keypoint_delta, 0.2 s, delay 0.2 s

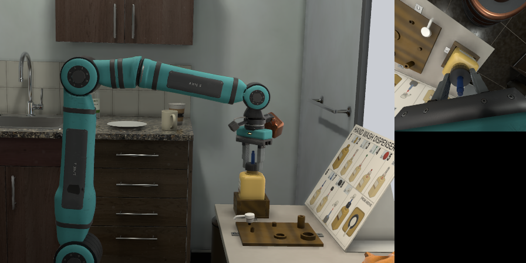R 189 388 1801, 0 100 0, -73 0 68, 45. Camera 549, 0 16 99, 100 -3 0

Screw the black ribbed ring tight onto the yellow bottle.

R500501500439501493562501509
